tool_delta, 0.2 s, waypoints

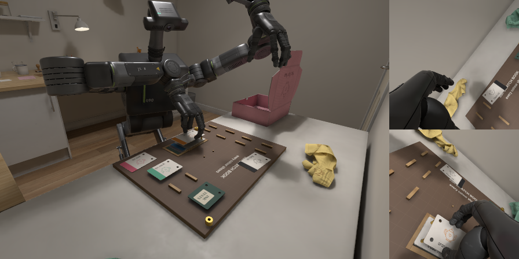R 0 306 644, 0 100 -1, 74 -1 -68, 43, tips 15 20 124, 23 77 125, 6 79 125, -10 43 57, -22 42 51. L 215 54 653, 0 100 0, -47 0 88, 96, tips 15 12 123, 21 -106 124, 4 -106 125, -13 -107 122, -28 -104 102. Camera 1121, 2 42 91, 100 -4 0

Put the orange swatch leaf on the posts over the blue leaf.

R505499501500500501485t501513497i500495499m500492498r500500500l500500500 L500500500500500500500
